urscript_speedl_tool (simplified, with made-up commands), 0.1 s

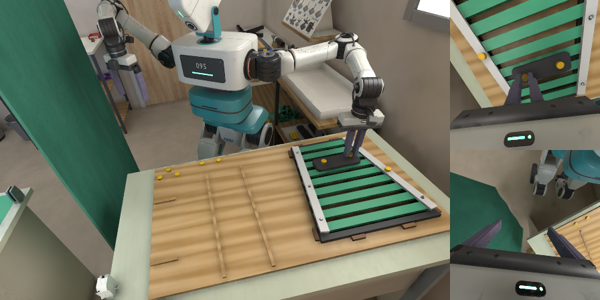R -427 458 952, 0 100 0, 87 0 -49, 128. L 400 646 710, 0 100 0, -100 0 -1, 18. Base. Camera 724, -6 64 77, 100 10 0

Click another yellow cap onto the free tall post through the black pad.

right: speedl(in_tool([0.000, 0.000, 0.000, 0.00, 0.00, 0.00]), a=5)
right: rq_move(0)
left: speedl(in_tool([0.000, 0.000, 0.010, 0.00, 0.00, 0.00]), a=5)
left: rq_move(255)
set_base([0.000, 0.000, 0.00])
